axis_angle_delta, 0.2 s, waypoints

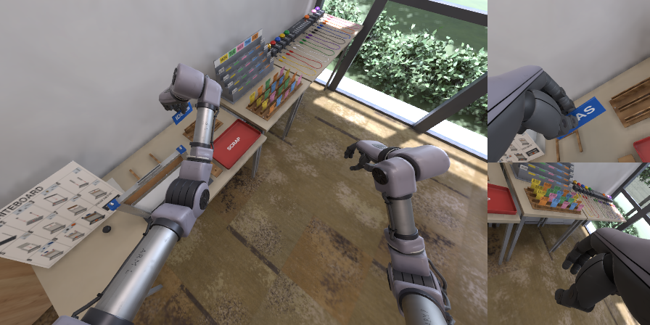R 500 -399 347, 0 0 -100, 100 0 0, 33, tips 15 23 124, 23 70 125, 5 71 125, -11 40 66, -27 37 59. L 701 247 403, 5 7 -100, -55 -83 -9, 0, tips 15 -40 123, 21 -51 125, 5 -52 124, -12 -43 55, -28 -40 51. Base. Head 0 63. Camera 223 0 885, 45 0 -89, 0 -100 0

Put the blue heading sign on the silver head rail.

right position: 0.0 -0.1 0.0; rotation: -0.34 -0.11 -0.93 0.2; gripper: 3.3; thumb: 0.0 -0.2 0.0; index: 0.0 0.1 0.0; middle: 0.0 0.0 0.0; ring: 0.0 0.0 0.0; little: 0.0 0.1 0.0
left position: 0.0 0.0 0.0; rotation: -0.30 0.68 -0.67 0.5; gripper: 0.0; thumb: 0.3 -2.4 -1.1; index: -0.1 1.7 -0.8; middle: 0.0 0.8 -0.4; ring: 0.0 0.0 0.0; little: 0.0 0.1 0.1
base: -4.5 4.3 -2.0
head: -0.5 0.1
